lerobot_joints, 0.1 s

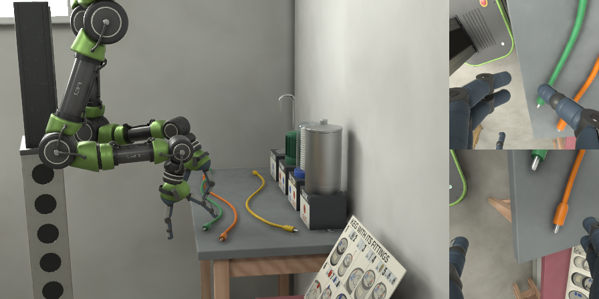R joints 5 -30 122 2 -108 1, 298 -232 921, 41 -1 -91, 91 -10 41, 126, tips 0 -75 146, 12 74 147, -12 74 147. L joints -41 -11 112 -3 -60 -160, 361 -44 948, -8 -16 -98, 91 -42 0, 30, tips 0 24 146, 12 -23 147, -12 -23 147. Torso joints 777. Base. Camera -83 -1947 1519, 27 94 -21, 96 -28 -2
{"right_j1.pos": 5.0, "right_j2.pos": -29.7, "right_j3.pos": 122.3, "right_j4.pos": 2.0, "right_j5.pos": -108.3, "right_j6.pos": 0.8, "right_grip.pos": 100, "right_thumb_x.pos": 0.0, "right_thumb_y.pos": -74.9, "right_thumb_z.pos": 145.6, "right_index_x.pos": 11.5, "right_index_y.pos": 73.7, "right_index_z.pos": 146.7, "right_middle_x.pos": -11.5, "right_middle_y.pos": 73.7, "right_middle_z.pos": 146.7, "left_j1.pos": -40.7, "left_j2.pos": -11.2, "left_j3.pos": 111.5, "left_j4.pos": -3.2, "left_j5.pos": -59.5, "left_j6.pos": -159.8, "left_grip.pos": 24, "left_thumb_x.pos": 0.0, "left_thumb_y.pos": 24.4, "left_thumb_z.pos": 145.7, "left_index_x.pos": 11.5, "left_index_y.pos": -22.9, "left_index_z.pos": 146.6, "left_middle_x.pos": -11.5, "left_middle_y.pos": -22.9, "left_middle_z.pos": 146.6, "t1.pos": 777.5, "forward.pos": 0.0, "left.pos": 0.0, "turn_left.pos": 0.0}

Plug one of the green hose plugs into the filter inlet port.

{"right_j1.pos": 5.0, "right_j2.pos": -29.8, "right_j3.pos": 122.4, "right_j4.pos": 2.0, "right_j5.pos": -108.3, "right_j6.pos": 0.9, "right_grip.pos": 100, "right_thumb_x.pos": 0.0, "right_thumb_y.pos": -74.8, "right_thumb_z.pos": 145.6, "right_index_x.pos": 11.5, "right_index_y.pos": 73.6, "right_index_z.pos": 146.8, "right_middle_x.pos": -11.5, "right_middle_y.pos": 73.6, "right_middle_z.pos": 146.8, "left_j1.pos": -40.8, "left_j2.pos": -11.3, "left_j3.pos": 111.7, "left_j4.pos": -3.2, "left_j5.pos": -59.5, "left_j6.pos": -159.7, "left_grip.pos": 24, "left_thumb_x.pos": 0.0, "left_thumb_y.pos": 24.8, "left_thumb_z.pos": 145.9, "left_index_x.pos": 11.5, "left_index_y.pos": -23.4, "left_index_z.pos": 146.9, "left_middle_x.pos": -11.5, "left_middle_y.pos": -23.4, "left_middle_z.pos": 146.9, "t1.pos": 777.5, "forward.pos": 13.4, "left.pos": -7.4, "turn_left.pos": -5.8}
